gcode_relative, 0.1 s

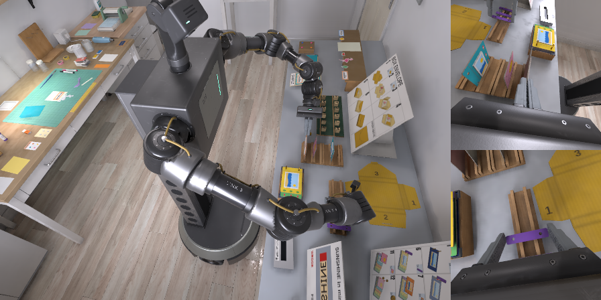R 623 -86 36, -1 56 -83, 100 2 0, 85. L 477 213 96, 2 -77 -64, -100 -2 0, 2. Base. Camera 397 -610 1018, -24 57 -79, 96 24 -12

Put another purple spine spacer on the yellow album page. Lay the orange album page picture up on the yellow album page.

T1 G91 G1 X-2.1 Y0.7 Z17.7 A0.0 B0.0 C0.0 S80.2
T2 G91 G1 X0.1 Y-0.3 Z18.1 A0.0 B0.0 C0.0 S0.0
